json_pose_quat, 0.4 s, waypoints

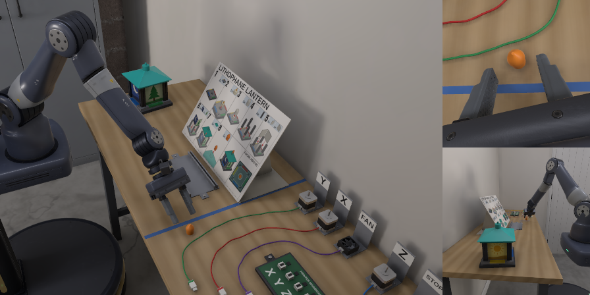R 383 -504 46, 15 -70 -70, -98 -21 0, 47. Base. Camera 71 -1211 850, 41 69 -59, 88 -48 5
{"arm": {"position": [0.383, -0.504, 0.046], "rotation": [0.244, 0.716, -0.579, 0.304], "gripper": 0.047}, "base": [0.000, 0.000, 0.000]}

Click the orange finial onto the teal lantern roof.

{"arm": {"position": [0.389, -0.533, 0.019], "rotation": [0.244, 0.716, -0.579, 0.305], "gripper": 0.034}}
